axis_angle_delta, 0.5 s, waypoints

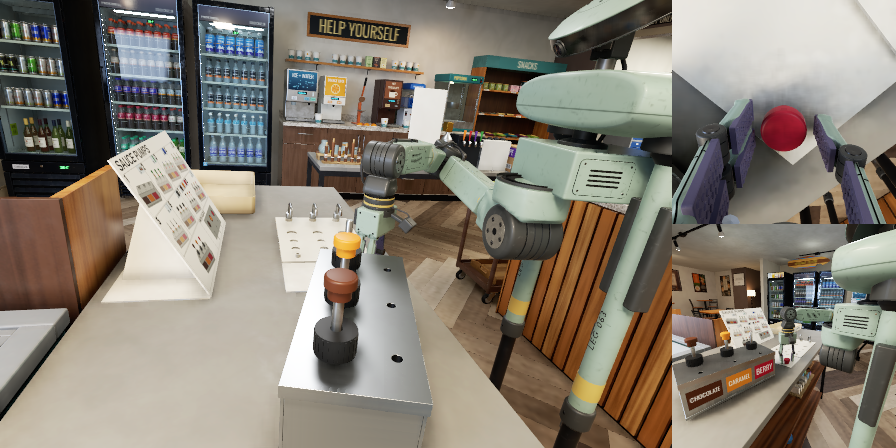R 507 -51 32, 0 0 -100, -57 -82 0, 49. Base. Camera 607 688 397, -2 -94 -34, -100 -1 8

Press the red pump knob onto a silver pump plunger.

position: 0.0 0.0 0.0; gripper: 0.3
base: 0.0 0.0 0.0
